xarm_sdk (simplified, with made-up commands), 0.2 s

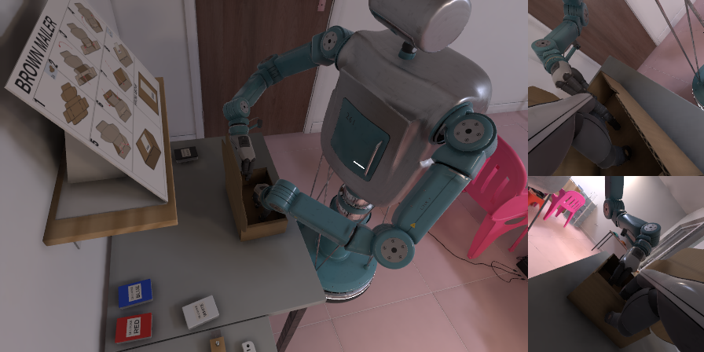R 430 -146 44, 15 27 -95, 20 93 29, 0, tips 15 37 122, 17 55 124, 6 45 61. L 445 -20 17, 16 -4 -99, 21 98 0, 19, tips 14 -22 124, 16 -69 124, 6 -44 72. Base. Camera 776 473 822, -38 -56 -73, -87 48 9
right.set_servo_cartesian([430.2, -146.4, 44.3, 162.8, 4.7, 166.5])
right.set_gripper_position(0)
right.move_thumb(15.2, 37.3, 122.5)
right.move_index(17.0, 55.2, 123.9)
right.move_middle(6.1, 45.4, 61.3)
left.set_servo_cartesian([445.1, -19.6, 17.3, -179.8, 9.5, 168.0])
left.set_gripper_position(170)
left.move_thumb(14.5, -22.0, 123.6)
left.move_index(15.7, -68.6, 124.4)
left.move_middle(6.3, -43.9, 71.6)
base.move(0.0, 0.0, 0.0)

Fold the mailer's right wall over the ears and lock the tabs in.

right.set_servo_cartesian([430.1, -144.9, 43.7, 171.9, 4.4, 167.2])
right.move_thumb(19.1, 69.0, 106.4)
right.move_index(22.4, 25.4, 105.7)
right.move_middle(6.1, 45.4, 62.3)
left.set_servo_cartesian([444.3, -18.0, 8.7, -179.8, 9.0, 168.0])
left.set_gripper_position(140)
left.move_thumb(15.5, -25.0, 123.6)
left.move_index(15.7, -69.6, 124.4)
left.move_middle(6.3, -43.9, 68.5)
base.move(0.0, -0.1, 0.0)
